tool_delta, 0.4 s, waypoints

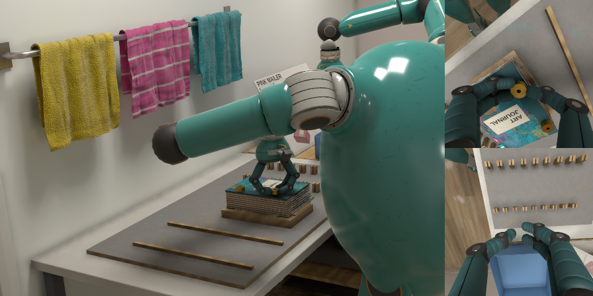R 299 430 1959, -1 100 -1, -84 0 54, 8, tips 0 -13 145, 12 13 147, -12 12 146. L 94 561 1599, 0 100 -1, -93 0 -36, 15, tips 0 18 129, 12 -14 130, -12 -14 131. Base. Camera 655, -2 26 97, 100 7 0

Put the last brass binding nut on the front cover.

R500500500500500500501t500500500i500500500m500500500 L500500502500500503485t500494497i500506497m500508496 B500500500
